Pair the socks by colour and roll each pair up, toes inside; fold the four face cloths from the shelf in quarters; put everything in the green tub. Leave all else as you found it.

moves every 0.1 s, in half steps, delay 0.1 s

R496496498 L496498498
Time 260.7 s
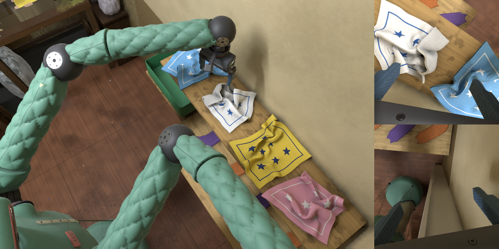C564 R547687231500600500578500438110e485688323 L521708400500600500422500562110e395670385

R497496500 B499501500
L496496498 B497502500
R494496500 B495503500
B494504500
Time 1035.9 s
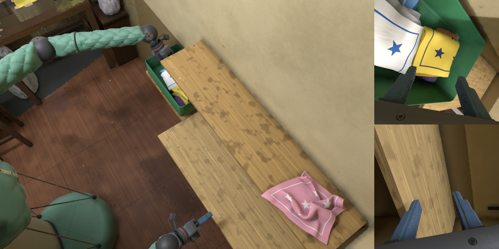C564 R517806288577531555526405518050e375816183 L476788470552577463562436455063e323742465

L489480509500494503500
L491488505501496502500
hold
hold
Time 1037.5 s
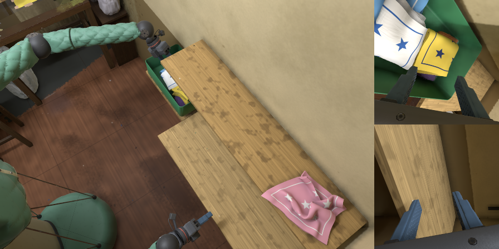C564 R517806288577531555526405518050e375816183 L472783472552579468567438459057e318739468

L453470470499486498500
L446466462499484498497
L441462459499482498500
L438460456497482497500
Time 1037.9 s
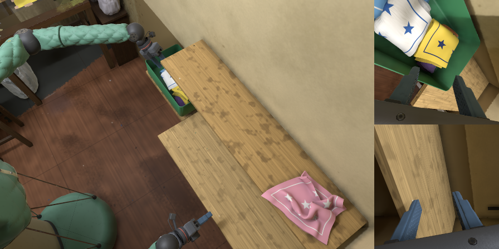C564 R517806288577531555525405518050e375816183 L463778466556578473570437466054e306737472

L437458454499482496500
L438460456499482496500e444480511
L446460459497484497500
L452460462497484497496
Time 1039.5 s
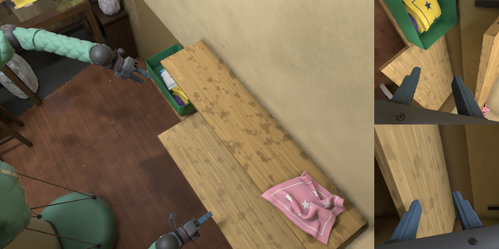C564 R517806288577531555526405518050e376816183 L450752426575566492565425494050e292735475

L548478409500494487500
L549478407500496487500
L549480410499496490500
L549482413499496490500
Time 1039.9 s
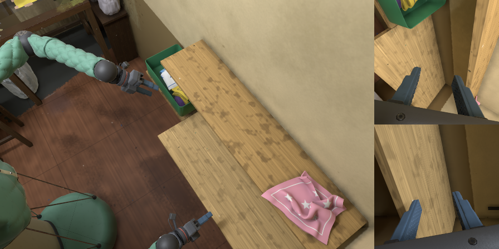C564 R517806288577531555526405518050e376816183 L460748408581559495559419497050e308741470

L549486416499498490500
L545488424501500492500
L545488427501500492500
L546490431499500493500
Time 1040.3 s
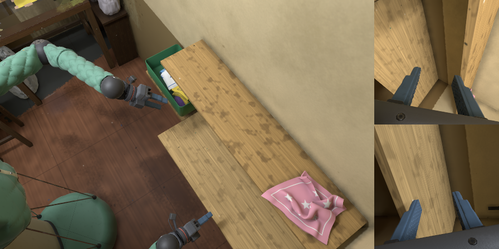C564 R517806288577531555526405518050e376816183 L471746390584554496554416498050e325747463

L551492430499500493500
L554492427501500492500
L557492422501500492500
L560492419499500493500
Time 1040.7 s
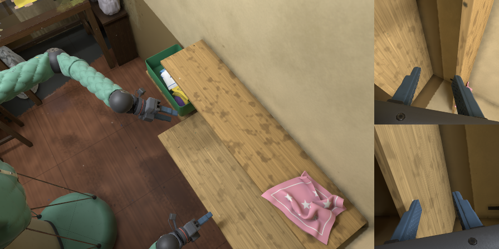C564 R517806288577531555526405518050e376816183 L482745375587549496549413498050e341751453

L561492421499500493500
L563492420499500493500
L566492417499500493500
L565492420499500493500
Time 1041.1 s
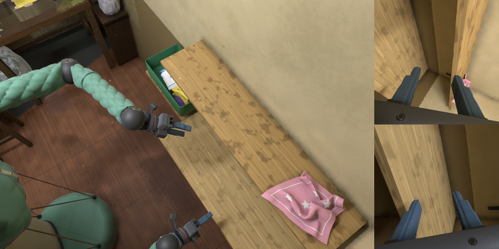C564 R517806288577531555526405518050e375816184 L496744357589545496545411498050e357754440

L565492420500500494500
L567492418500500494500
L567492418499500493500
L565492423499500493500
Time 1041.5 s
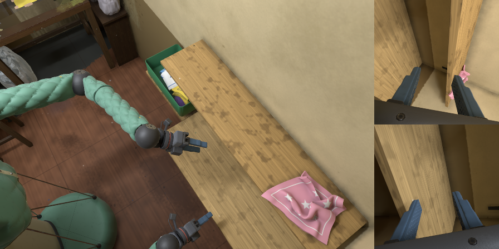C564 R517806288577531555526405518050e375816184 L511743340591542496542409498050e373755425

L565492423499500493500
L562492428500500494500e557488422
L559492431500500494500e552484423
L557492435500500494500e550486420
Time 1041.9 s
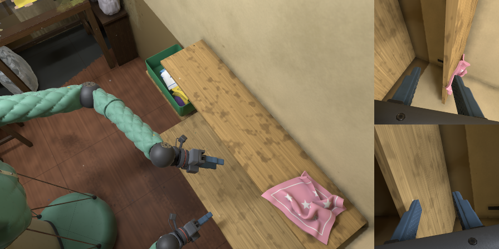C564 R517806288577531555526405518050e375816184 L526742324593538496538407499050e385754408

L554494437500500494500e546488421
L551494440500500494500e541486425
L548492445499500496500
L542494453499500496500
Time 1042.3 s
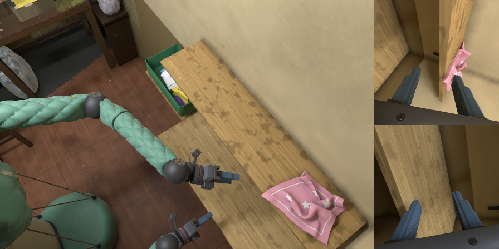C564 R517806288577531555526405518050e375816184 L540742308594534496534406498050e396750390

L536494459
L531494463500500497500
L526492469
L519494476500500497500
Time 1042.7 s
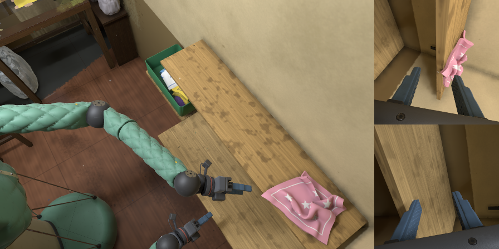C564 R517806288577531555526405518050e375816184 L547741300595532496532405499050e399748382

L511494485
L506496489
hold
hold
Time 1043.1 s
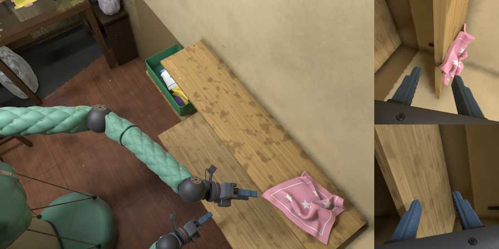C564 R517806288577531555526405518050e375816184 L551741296595531496531405498050e401747377

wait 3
L496496501
hold
hold
L496494501
hold
L498496501
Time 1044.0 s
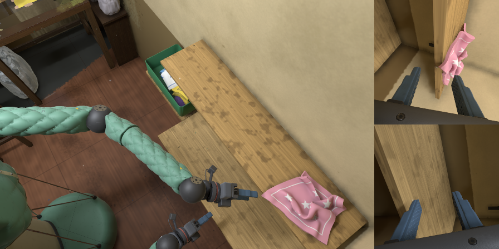C564 R517806288577531555526405518050e375816184 L551741296595531496531405498050e401747377

L506498500
L513498500
L526500499
L537502497
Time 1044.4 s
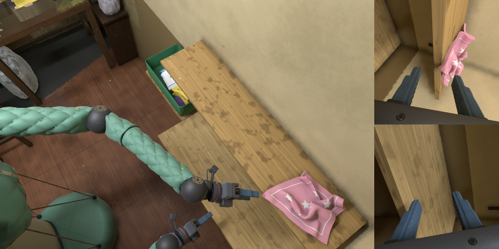C564 R517806288577531555526405518050e375816184 L554741296595531496531405498050e403745374

L543504497
L540504497
L533504498
L523504499
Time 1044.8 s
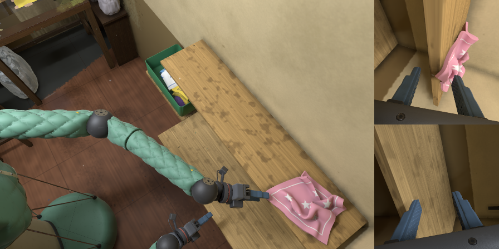C564 R517806288577531555526405518050e375816184 L562743296595531496531405498050e405742368

L514506501
L506508500
L500510500
L500510500
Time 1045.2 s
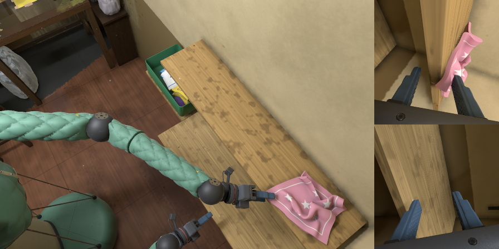C564 R517806288577531555526405518050e375816184 L566745296595531496531405498050e406741364

L500508500
L497504500
hold
L497500500500500500496
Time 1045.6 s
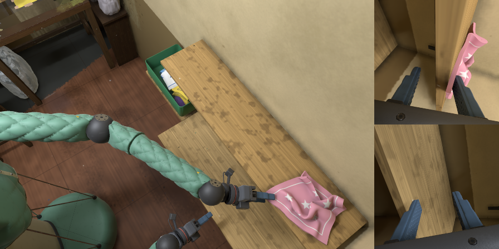C564 R517806288577531555526405518050e375816184 L567747295595531496531405498051e406742363

L496498501
L493498501500500500492
L489498499
L484500500498500501495
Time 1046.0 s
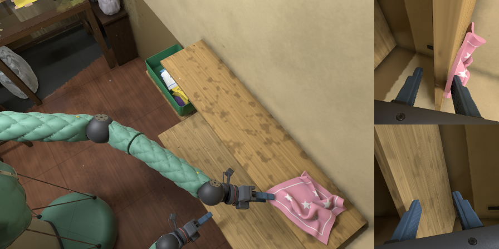C564 R517806288577531555526405518050e375816184 L567747295595530496530405498044e406742363

L484498500
L484498500500500503495
L485496497
L486498499501500502495
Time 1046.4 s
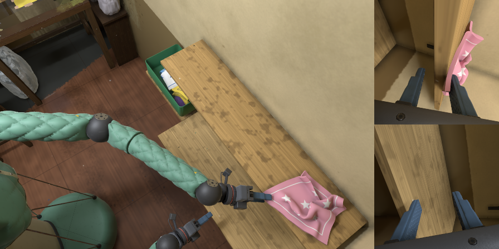C564 R517806288577531555526405518050e375816184 L564746295595530496530405499037e405743365

L487496500
L490498501500500503496
L492496499
L492496499500500503495
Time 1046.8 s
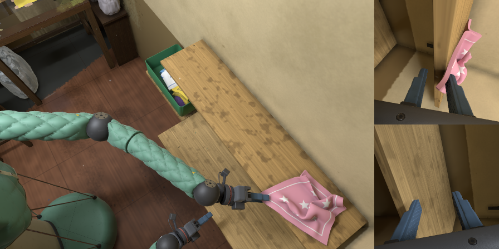C564 R517806288577531555526405518050e375816184 L563745295595530496530405499030e405744366

L493496501
L493496501501500502496
L493494501
L493494501498500501496
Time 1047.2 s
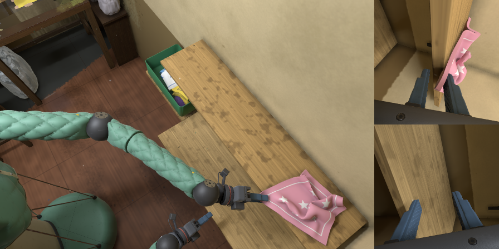C564 R517806288577531555526405518050e375816184 L562744294595530496530405498023e405743367

hold
L496494501500500500496
L494492500
L494492500501498502496
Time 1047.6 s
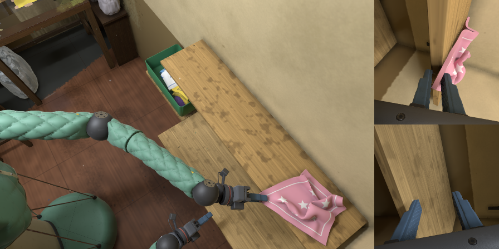C564 R517806288577531555526405518050e375816184 L562743294595530495530405499016e405743367

L496492501
L496492501498500501497
L496492501
L497494503
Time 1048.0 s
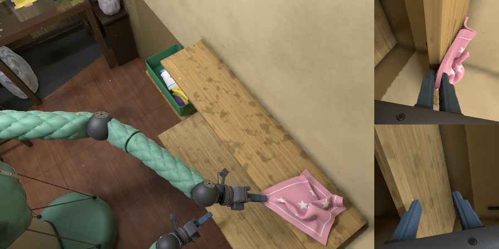C564 R517806288577531555526405518050e375816184 L562742294595531496531405499008e405743367

hold
L496494501
hold
hold
L497496500500500500495
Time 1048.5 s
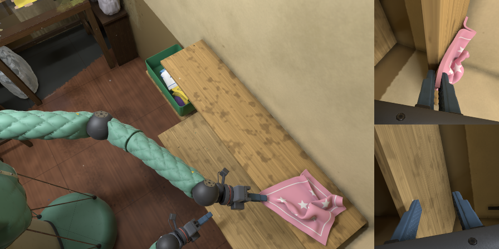C564 R517806288577531555526405518050e375816184 L562742294595531496531405499008e405742367

hold
hold
hold
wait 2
L494494502
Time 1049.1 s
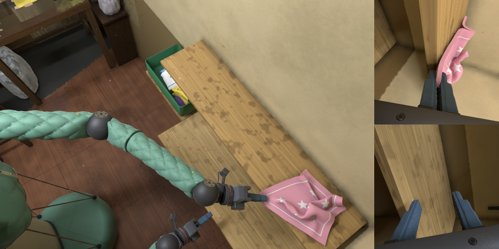C564 R517806288577531555526405518050e375816184 L562741294595531496531405499003e405742367

L492490507
L491482511
L489476512e505484503
L488476510
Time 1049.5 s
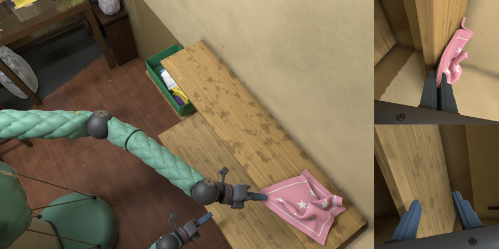C564 R517806288577531555526405518050e375816184 L561740295595531496531405499003e405742368

L488480513
L486488520
L484494524
L482496528500502500500
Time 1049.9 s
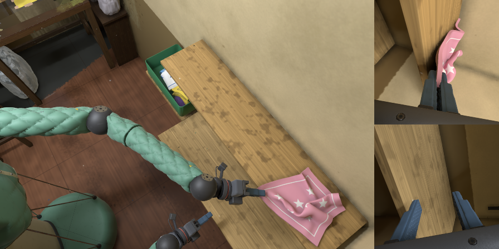C564 R517806288577531555526405518050e375816184 L559737298595531496531405499003e405741373

L480496535
L477496544502504499500
L474496546
L473496552500504500500
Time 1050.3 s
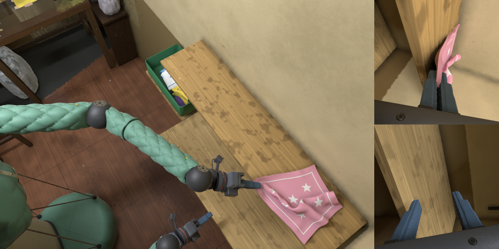C564 R517806288577531555526405518050e375816184 L556737305595531495531405498003e402742381

L473496552500506500500
L473496552499506498500
L473496552499504498500
L475496551500504500500
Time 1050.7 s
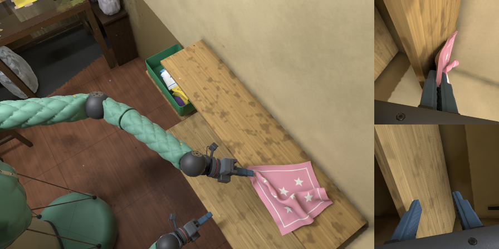C564 R517806288577531555526405518050e375816184 L551737316595531491531405497003e397745393

L475496551500506500500
L477496544
L478496542500504500500
L480496535
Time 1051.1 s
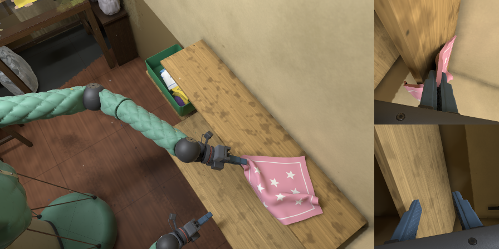C564 R517806288577531555526405518050e375816184 L546737326594531488531405497003e392745403

L485496529500504500500
L489496520
L491494513
hold
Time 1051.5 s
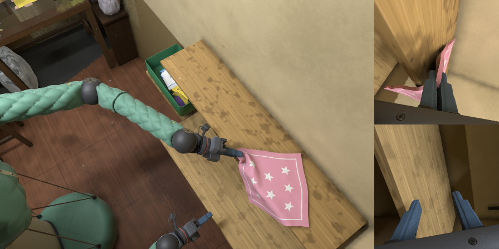C564 R517806288577531555526405518050e375816184 L544737333594531486531405496003e389745409

hold
hold
hold
hold
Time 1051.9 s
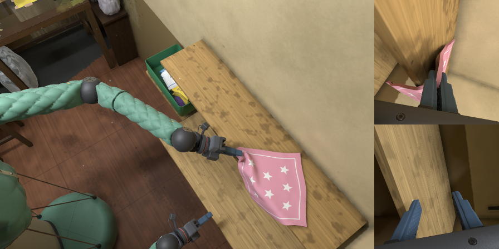C564 R517806288577531555526405518050e375816184 L543737333594531486531405496003e388745410

hold
hold
hold
hold
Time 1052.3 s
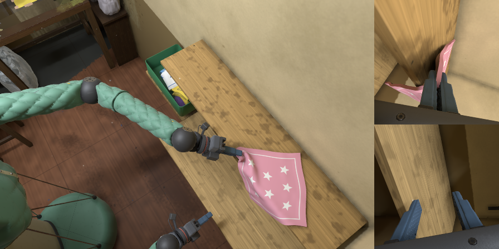C564 R517806288577531555526405518050e375816184 L543737333594531486531405496003e388745410

hold
Re506504510
Re495514528
Re485524547
Re482530558
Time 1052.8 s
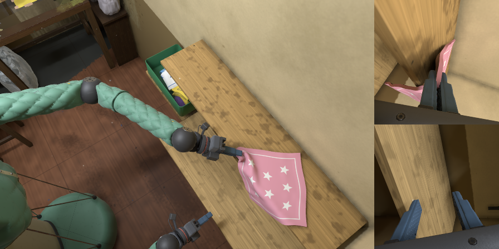C564 R517806288577531555526405518050e374818186 L543737333594531486531405496003e388745410

Re481530561
Re482530565
Re481528569
Re482526568
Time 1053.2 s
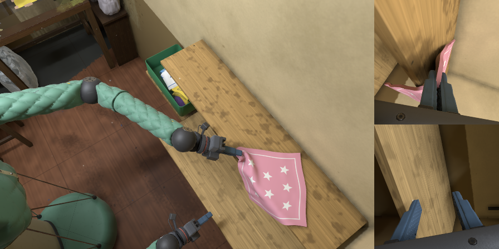C564 R517806288577531556526405518050e368824198 L543737333594531486531405496003e388745410

Re492516549
hold
hold
hold
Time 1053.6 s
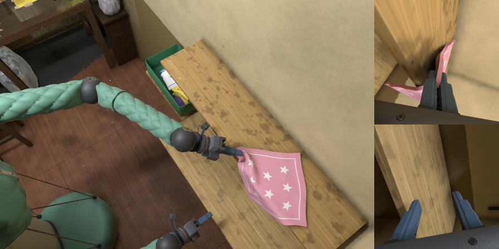C564 R517806288577531555526405518050e365827207 L543737333594531486531405496003e388745410

R499488498500500500496
R500478497498502501492
R502464496
R505452493497504503497e528500521
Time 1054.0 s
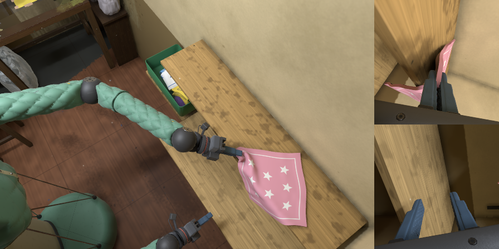C564 R517804288577532555526405518042e366827207 L543737333594531486531405496003e388745410

R508440491497504505500e539500524
R509428489495506507496e549498523
R512416487495506507500e561492519
R514412485495506507496e568488518
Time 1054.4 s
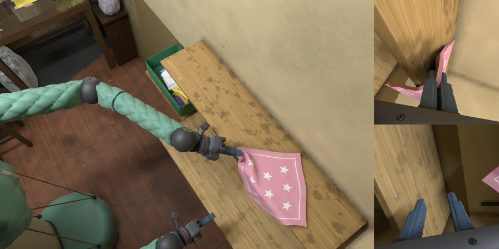C564 R519791286578537551531407520035e372827210 L543737333594531486531405496003e388745410

R514410483494508508500e575484517
R514406483495508510497e582480516
R515406484495508510500e588474514 L496496501
R517410483495508510496e590470512
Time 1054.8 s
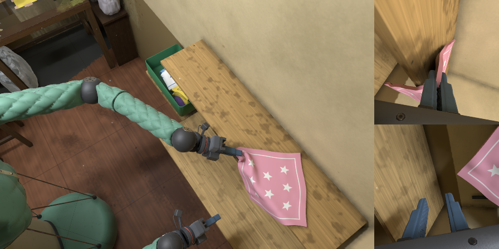C564 R523770281578544545538410521028e390823213 L543737333594531486531405496003e388745410

R518414484494508508500e590466512
R518418484494508508496e587464512
R517430486495506510500e577464510
R517440486495506510497e572464510
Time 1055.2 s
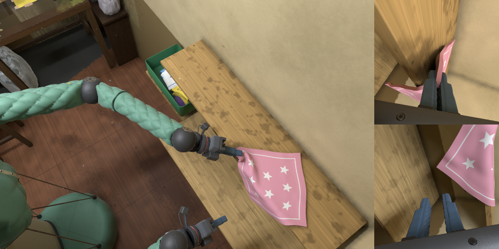C564 R527756278577550539544413523020e403817215 L543737333594531486531405496003e388745410

R519450489495506510500
R525454492495506510497
R531456497495506510500
R538458499495506510500
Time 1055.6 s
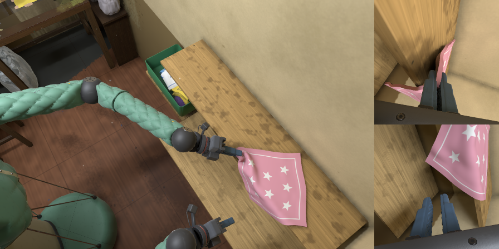C564 R533746276575557534552418523014e417810216 L543737333594531486531405496003e388745410

R543460500495506510500e569456525
R547460502495506512495e569452531
R551462507495506512500
R553464510496506511500
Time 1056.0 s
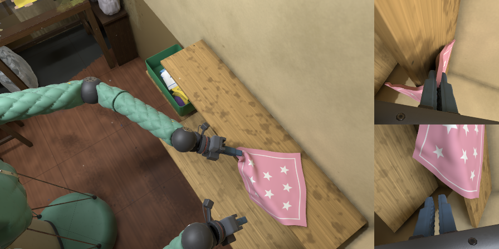C564 R544738276571565528561424524008e435798221 L543737333594531486531405496003e388745410

R553468510496506511500
R555468508496504511500
R552474511495504510500e552452532
R549480511497504508492
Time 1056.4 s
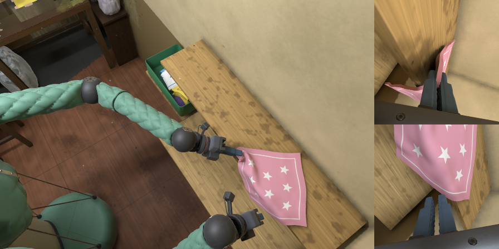C564 R556733278566572523567430524008e447787226 L543737333594531486531405496003e388745410

R543484513498502507500
R542488512498502504500
R539496511498502504500
R537500513
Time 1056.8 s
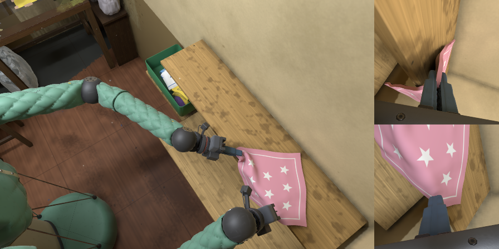C564 R565731281563575521571433524000e452781229 L543737333594531486531405496003e388745410

R536506514498500501500
R536512514498500501500
R535514512e512486526
R529512512498500501500
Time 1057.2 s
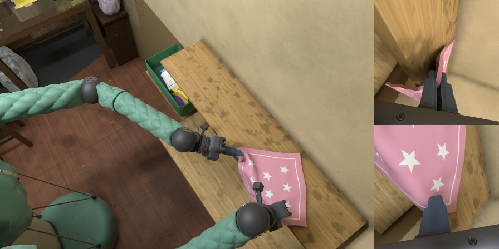C564 R574734283562576521572435524000e455777231 L543737333594531486531405496003e388745410

R519510510
R511506506500500500500
R503500503
R498496501
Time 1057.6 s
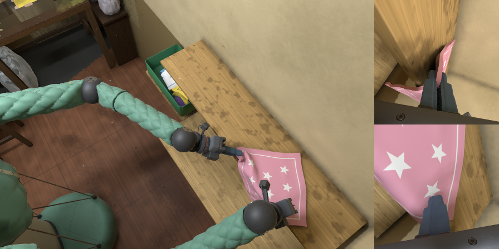C564 R578737285561577520573436524000e457776234 L543737333594531486531405496003e388745410

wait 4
R496494501
hold
hold
hold
R497498500
R497504500
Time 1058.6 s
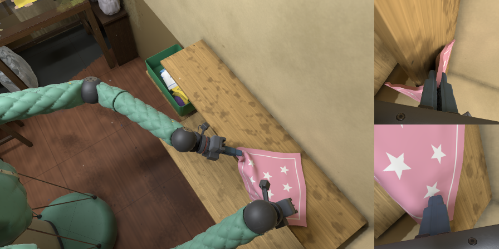C564 R578737285561576520572436524000e457776234 L543737333594531486531405496003e388745410

R497510500
R496512501
R496510501
R497506500
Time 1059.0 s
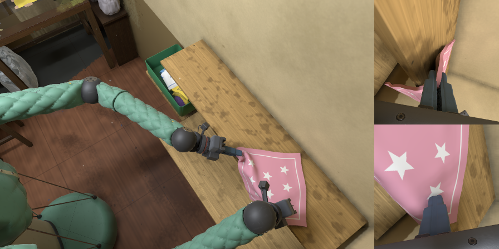C564 R578739285561576520572436524000e456777234 L543737333594531486531405496003e388745410

R497502500
hold
R498500507500498500500 L495498504
R500500513500496503500 L492498507
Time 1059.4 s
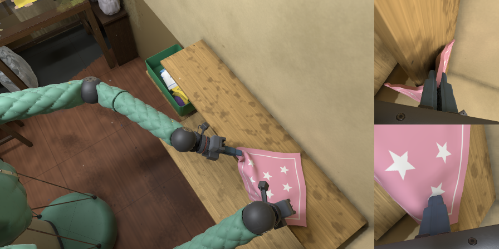C564 R578740285561576521572435524000e455777233 L543737333594531486531405496003e388745410

R502500524500494503500 L489498512
R505500533500492500500 L485498516
R506500540500490500500 L483498520500498500500
R505500543500488500500 L481496521
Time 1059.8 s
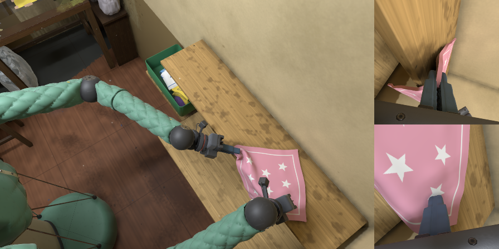C564 R579740290560576523571436528000e456776235 L541737336594531486531405496003e387746412

R505500543500488500500 L483498520
R504500541500488500500 L482498519
R503500540500490500500e507490533 L483496517
R503500537500490500500e507490533 L486496517
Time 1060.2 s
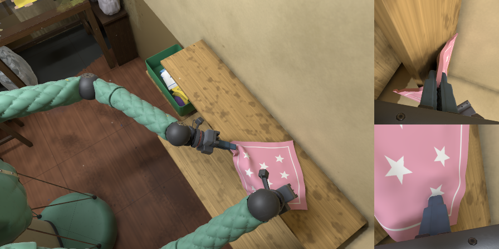C564 R581740299558577528568436534000e458774240 L538737341594531487531405496003e383747417

R501500538500490500500 L486496517502498499500e497496508
R500500537500490500500 L485496516
R501500538501490502500 L485496516
R500500537501492502500 L485496516
